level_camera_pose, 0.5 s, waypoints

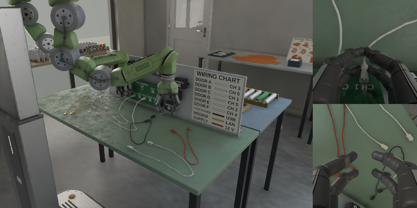R 51 478 1099, 0 100 0, -100 0 -10, 24, tips 18 -20 147, 18 20 146, -18 20 146, -18 -20 147. L -215 585 1625, 1 100 1, -75 0 67, 0, tips 19 3 146, 18 -6 146, -18 -12 145, -18 11 145. Base. Camera 665, 0 37 93, 100 0 0
R513620525500600500400500490024t500500500i500500500m500500500r500500500 L446646656501600501425500567000t500500500i500500500m500500500r500500500 B500500500

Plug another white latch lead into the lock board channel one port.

Ri500501500 L448646658504600505426500567000t500467475i500546461m500544469r500457468
